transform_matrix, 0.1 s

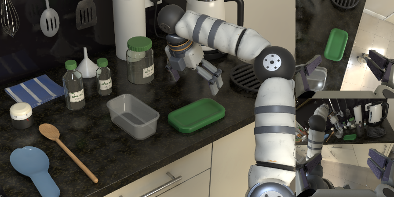R 270 -30 267, 27 87 -41, 85 -42 -33, 120. L 411 409 150, 25 -26 -93, -47 -88 12, 120. Camera -719 324 868, 81 16 -56, 18 -98 -2
right matrix: 0.456 0.847 0.272 0.270 0.258 -0.418 0.871 -0.030 0.852 -0.327 -0.409 0.267; gripper: 0.120
left matrix: 0.848 -0.468 0.249 0.411 -0.405 -0.875 -0.264 0.409 0.341 0.123 -0.932 0.150; gripper: 0.120

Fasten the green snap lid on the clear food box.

right matrix: 0.457 0.847 0.271 0.270 0.258 -0.417 0.871 -0.030 0.851 -0.328 -0.409 0.266
left matrix: 0.762 -0.596 0.253 0.443 -0.544 -0.801 -0.251 0.412 0.352 0.054 -0.935 0.118
